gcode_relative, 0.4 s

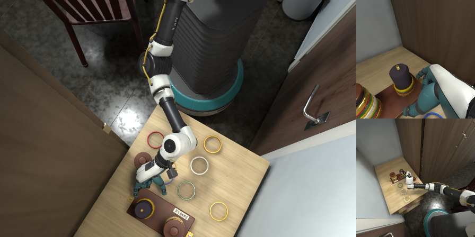R 477 -677 68, 59 -35 -73, -52 -86 0, 57, tips 15 -2 125, 15 96 126, 6 43 74, -10 40 66, -21 39 60. Base. Camera 516 -596 1080, -19 15 -97, 59 81 1

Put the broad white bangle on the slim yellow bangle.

G91 G1 X4.2 Y83.1 Z-7.2 A-0.7 B-0.7 C2.8 S57.3
